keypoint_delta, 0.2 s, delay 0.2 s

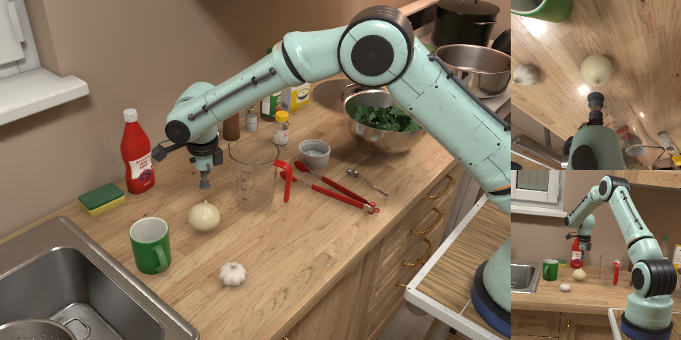R -104 626 831, 0 100 0, -54 0 84, 40. Camera 746, 1 57 82, 100 -1 0

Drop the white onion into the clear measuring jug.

R501535500
